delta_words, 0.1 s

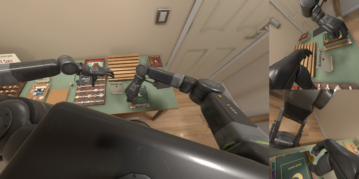R -5 584 243, 0 100 0, -64 0 -77, 29, tips 16 26 124, 23 69 125, 6 71 125, -10 40 65, -21 39 59. L -205 505 330, 1 100 0, -87 1 -49, 96, tips 15 23 116, 22 -117 117, 4 -117 119, -13 -118 115, -28 -113 96. Base. Head 17 62. Camera 669, 0 88 47, 100 0 0

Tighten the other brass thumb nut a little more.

R down 7 near 1 ccw 8 close 3t499502501i500497501m500496501r500500500l500500501 L right 0t500500500i500500500m500499499r500500500l500499499 B500500500
